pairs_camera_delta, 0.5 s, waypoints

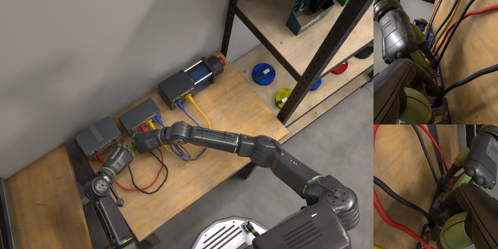R -178 63 1431, -41 -18 90, -81 53 -26, 14, tips 15 26 125, 15 67 125, 7 43 73, -10 41 65, -21 39 58. L -243 108 1414, -21 -27 94, -80 60 -1, 13, tips 15 -27 125, 15 -67 126, 6 -44 72, -10 -41 65, -22 -40 58. Base. Camera 1408, 1 -35 -94

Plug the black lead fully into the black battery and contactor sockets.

R: position x=+4 y=+5 z=-1 rotation rx=-0.3 ry=+0.0 rz=-0.3 grip=-1 thumb thumb_x=+0 thumb_y=+0 thumb_z=+0 index index_x=+0 index_y=+0 index_z=+0 middle middle_x=+0 middle_y=+0 middle_z=+1 ring ring_x=+0 ring_y=-1 ring_z=+1 little little_x=+0 little_y=+0 little_z=+2 | L: position x=+4 y=+5 z=-1 rotation rx=+0.2 ry=-0.1 rz=-0.1 grip=+1 thumb thumb_x=+1 thumb_y=+0 thumb_z=-1 index index_x=+0 index_y=+1 index_z=+0 middle middle_x=+0 middle_y=+0 middle_z=+3 ring ring_x=+0 ring_y=+0 ring_z=+1 little little_x=+1 little_y=+1 little_z=+2 | base forward=+1 left=+0 turn_left=+0.0
